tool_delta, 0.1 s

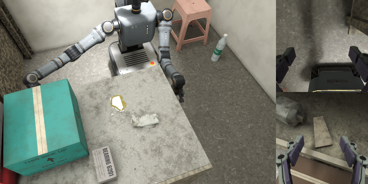R -498 1064 537, 47 62 -63, -81 0 -59, 76. L 260 1236 739, 0 100 0, -95 0 -32, 106. Camera 1590, 1 84 55, 100 -1 0

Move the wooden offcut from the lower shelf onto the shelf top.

R496501522500500500496 L500500500500500500500
